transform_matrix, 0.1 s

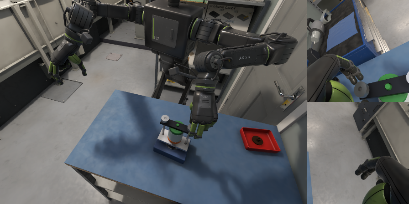R 619 -104 270, -1 0 -100, 92 -40 -1, 75, tips 15 2 125, 24 92 126, 6 91 126, -10 40 66, -22 39 59. L 511 379 202, 0 0 -100, -87 -49 0, 37, tips 15 -21 124, 24 -73 126, 6 -73 125, -10 -41 66, -21 -39 59. Base. Camera 828 417 639, -57 -37 -74, -56 83 2
right matrix: 0.401 0.916 -0.011 0.619 0.916 -0.401 -0.003 -0.104 -0.007 -0.009 -1.000 0.270; gripper: 0.075; thumb: 0.015 0.002 0.125; index: 0.024 0.092 0.126; middle: 0.006 0.091 0.126; ring: -0.010 0.040 0.066; little: -0.022 0.039 0.059
left matrix: 0.489 -0.872 -0.001 0.511 -0.872 -0.489 0.001 0.379 -0.001 0.000 -1.000 0.202; gripper: 0.037; thumb: 0.015 -0.021 0.124; index: 0.024 -0.073 0.126; middle: 0.006 -0.073 0.125; ring: -0.010 -0.041 0.066; little: -0.021 -0.039 0.059
base: 0.000 0.000 0.000

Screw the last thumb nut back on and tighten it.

right matrix: 0.401 0.916 -0.012 0.619 0.916 -0.401 -0.002 -0.104 -0.006 -0.010 -1.000 0.270; middle: 0.006 0.092 0.125; little: -0.021 0.039 0.059
left matrix: 0.835 -0.551 -0.009 0.513 -0.551 -0.835 0.008 0.379 -0.012 -0.002 -1.000 0.202; thumb: 0.014 -0.021 0.124; middle: 0.006 -0.074 0.125
